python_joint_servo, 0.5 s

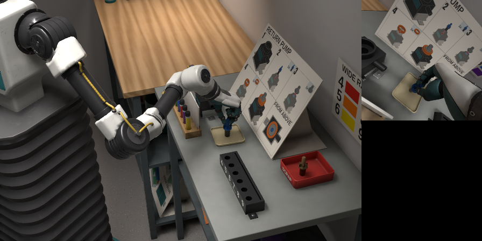R joints -5 41 106 14 -71 48, 419 -467 71, 0 0 -100, 82 -57 0, 4, tips 16 38 125, 24 56 126, 6 57 126, -10 40 63, -21 39 57. Torso joints 438. Base. Camera -807 -1240 1098, 64 51 -58, 59 -81 -6
arm.servo_j([-0.096, 0.710, 1.849, 0.241, -1.232, 0.838])
arm.gripper.move(0.004)
arm.move_thumb(0.016, 0.038, 0.125)
arm.move_index(0.024, 0.056, 0.126)
arm.move_middle(0.006, 0.057, 0.126)
arm.move_ring(-0.010, 0.040, 0.063)
arm.move_little(-0.021, 0.039, 0.057)
torso.move(0.438)
base.move(0.000, 0.000, 0.000)

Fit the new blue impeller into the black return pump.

arm.servo_j([-0.095, 0.765, 1.903, 0.286, -1.278, 0.866])
arm.gripper.move(0.000)
arm.move_thumb(0.016, 0.043, 0.123)
arm.move_index(0.023, 0.054, 0.125)
arm.move_middle(0.006, 0.053, 0.124)
arm.move_ring(-0.010, 0.041, 0.059)
arm.move_little(-0.021, 0.041, 0.054)
